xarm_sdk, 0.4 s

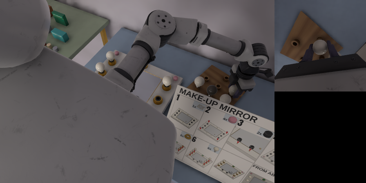R 768 -289 55, 0 -1 -100, -79 -61 0, 44. Base. Camera 164 -209 787, 44 33 -83, 53 -85 -6
arm.set_servo_cartesian([767.7, -289.0, 54.8, 179.8, -0.6, -52.3])
arm.set_gripper_position(340)
base.move(0.0, 0.0, 0.0)

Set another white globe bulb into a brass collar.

arm.set_servo_cartesian([767.7, -289.0, 68.0, 179.8, -0.6, -52.3])
arm.set_gripper_position(307)
base.move(-0.1, 0.0, 0.0)
